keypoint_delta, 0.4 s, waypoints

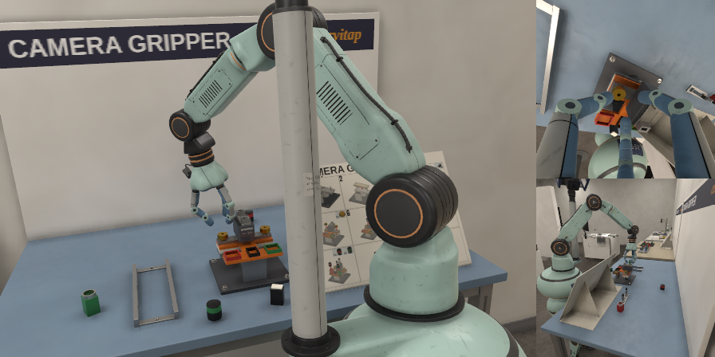R -136 428 1059, 21 98 5, 95 -22 23, 42, tips 0 -29 147, 25 14 147, -25 15 147. Base. Camera 574, -1 30 95, 100 4 0

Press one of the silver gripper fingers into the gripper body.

R549467568483500494493505499t500500500i500500500m501500500
